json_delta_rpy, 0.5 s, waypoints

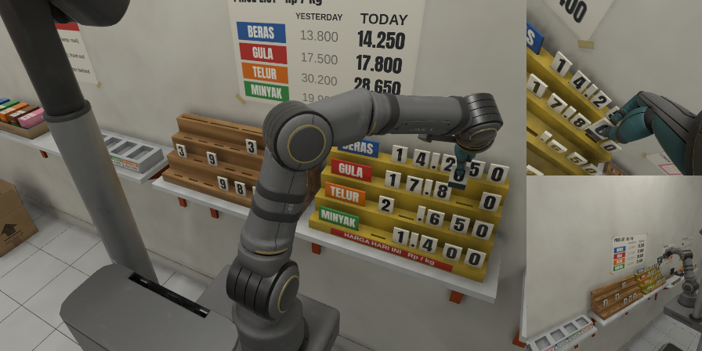R 490 -244 1092, 7 0 -100, 99 -7 7, 0, tips 13 30 105, 14 45 106, 6 37 60. Base. Camera -283 -259 1585, 67 46 -57, 51 -86 -9

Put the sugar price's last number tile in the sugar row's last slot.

{"arm": {"position": {"x": 25.0, "y": -24.8, "z": -33.3}, "rotation": {"roll": -0.2, "pitch": -0.2, "yaw": -0.1}, "thumb": {"thumb_x": -0.2, "thumb_y": 3.7, "thumb_z": -1.4}, "index": {"index_x": -0.2, "index_y": -1.0, "index_z": -1.5}, "middle": {"middle_x": 0.0, "middle_y": 0.0, "middle_z": -0.1}}, "base": {"forward": 0.0, "left": -0.1, "turn_left": 0.0}}
